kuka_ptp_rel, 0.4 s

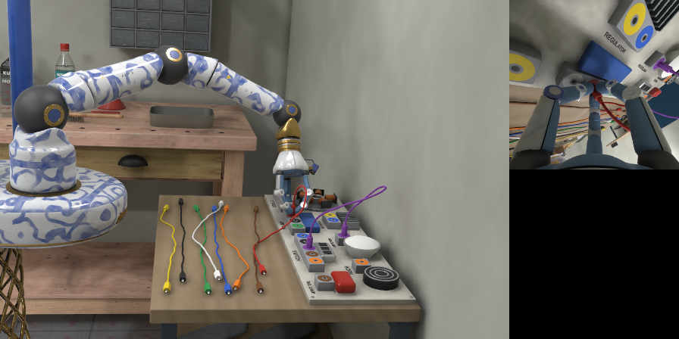R joints -54 70 -44 61 15 65 96, 607 219 46, 16 -45 -88, 29 -83 48, 6, tips 0 -9 143, 9 6 144, -10 7 144. Torso joints 529. Base. Camera 665 -1264 562, -10 96 -27, 99 13 6

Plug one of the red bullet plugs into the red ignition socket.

PTP_REL {A1 -0.04, A2 0.49, A3 0.21, A4 0.31, A5 0.12, A6 -0.68, A7 0.20}
GRIP(25.3)
SET_thumb({thumb_x 0.0, thumb_y 3.9, thumb_z -4.3})
SET_index({index_x 4.6, index_y -4.1, index_z 2.7})
SET_middle({middle_x -4.7, middle_y -3.1, middle_z 4.8})
